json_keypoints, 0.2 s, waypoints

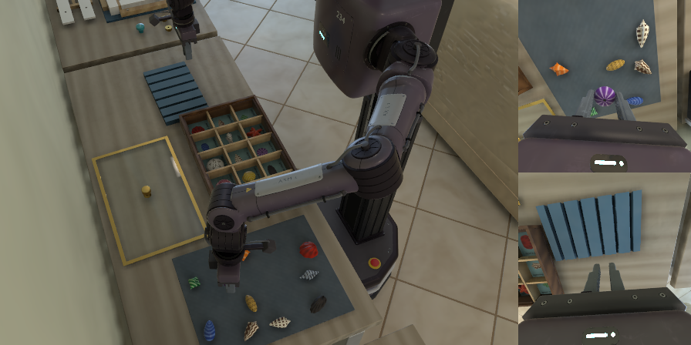R 409 -423 132, 0 0 -100, 0 -100 0, 16. L 542 364 95, 0 0 -100, 38 92 0, 38. Base. Camera 687 898 1198, -23 -57 -79, -93 37 0
{"right": {"points": [409.3, -422.8, 252.2, 409.5, -404.5, 132.2, 409.4, -440.5, 132.1]}, "left": {"points": [541.9, 364.5, 215.2, 553.4, 391.2, 95.2, 531.2, 337.2, 95.3]}, "base": [0.0, 0.0, 0.000]}

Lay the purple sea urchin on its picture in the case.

{"right": {"points": [408.7, -423.1, 251.8, 409.6, -405.0, 131.8, 409.5, -441.0, 131.8]}, "left": {"points": [478.9, 261.9, 225.0, 491.2, 287.0, 105.0, 467.2, 236.3, 105.1]}, "base": [-0.2, 0.3, 0.000]}
